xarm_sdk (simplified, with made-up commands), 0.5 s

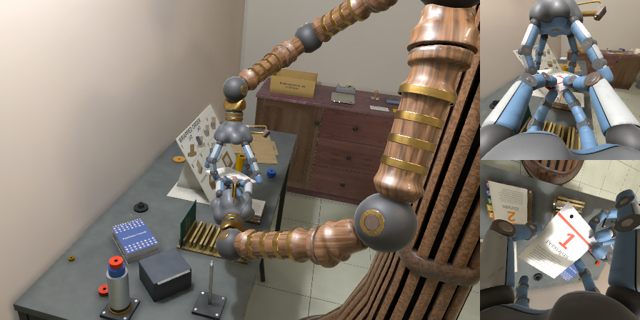R 527 -65 227, -9 26 -96, 56 81 16, 101, tips 0 -60 179, 130 0 170, 0 61 179, -129 0 169. L 499 14 226, 25 -97 0, -68 -17 71, 22, tips 0 21 178, 21 0 178, 0 -20 178, -22 0 178. Base. Camera 263 1052 878, 19 -87 -46, -97 -25 7
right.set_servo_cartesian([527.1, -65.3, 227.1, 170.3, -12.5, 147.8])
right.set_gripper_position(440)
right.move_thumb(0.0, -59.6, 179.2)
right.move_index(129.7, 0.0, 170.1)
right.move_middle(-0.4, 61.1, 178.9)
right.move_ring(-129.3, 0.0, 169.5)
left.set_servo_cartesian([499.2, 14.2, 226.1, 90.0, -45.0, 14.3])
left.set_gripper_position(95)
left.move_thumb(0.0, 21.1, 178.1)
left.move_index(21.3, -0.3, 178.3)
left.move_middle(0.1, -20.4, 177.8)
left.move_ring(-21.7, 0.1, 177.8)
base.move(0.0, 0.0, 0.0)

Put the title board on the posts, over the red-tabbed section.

right.set_servo_cartesian([507.5, -140.3, 226.9, 172.4, -14.2, 114.2])
right.set_gripper_position(377)
right.move_thumb(0.0, -55.6, 178.5)
right.move_index(130.5, 0.0, 169.5)
right.move_middle(-0.4, 56.2, 178.1)
right.move_ring(-129.6, 0.0, 169.3)
left.set_servo_cartesian([515.1, 59.8, 218.5, 94.7, -53.6, 6.7])
left.set_gripper_position(111)
left.move_thumb(0.0, 22.7, 178.7)
left.move_index(22.8, -0.1, 178.8)
left.move_middle(0.3, -21.8, 178.0)
left.move_ring(-22.1, 0.1, 178.4)
